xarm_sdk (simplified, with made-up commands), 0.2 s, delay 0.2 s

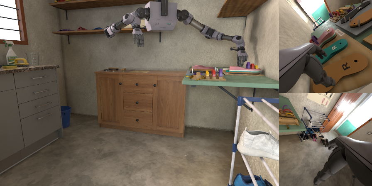R 412 -311 1102, 0 0 -100, 100 0 0, 96, tips 15 -12 123, 26 105 124, 5 106 125, -16 106 122, -40 102 103. L 395 650 931, 2 -1 -100, -89 46 -2, 79, tips 15 0 125, 25 -94 126, 5 -94 126, -11 -40 66, -27 -37 59. Base. Camera 1884 -654 1049, -95 22 -22, 22 97 0
right.set_servo_cartesian([411.9, -310.6, 1102.5, 180.0, 0.0, 90.0])
right.set_gripper_position(850)
right.move_thumb(15.0, -12.0, 123.1)
right.move_index(25.9, 105.4, 124.4)
right.move_middle(5.0, 106.3, 125.3)
right.move_ring(-16.1, 106.2, 121.7)
right.move_little(-39.7, 102.0, 103.2)
left.set_servo_cartesian([395.3, 650.4, 931.4, -178.8, -0.2, -117.1])
left.set_gripper_position(702)
left.move_thumb(14.8, 0.3, 124.5)
left.move_index(24.8, -93.9, 125.6)
left.move_middle(5.0, -93.9, 125.7)
left.move_ring(-11.3, -40.1, 66.1)
left.move_little(-27.0, -37.4, 59.3)
base.move(0.0, 0.0, 0.0)

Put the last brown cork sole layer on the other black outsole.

right.set_servo_cartesian([411.6, -310.5, 1102.4, 180.0, 0.0, 90.0])
left.set_servo_cartesian([392.7, 652.4, 921.5, -179.2, 0.1, -117.1])
left.move_thumb(14.9, 0.3, 124.5)
left.move_index(25.0, -94.1, 125.6)
left.move_middle(5.0, -93.8, 125.7)
left.move_ring(-11.5, -40.5, 65.6)
left.move_little(-27.2, -37.8, 59.1)
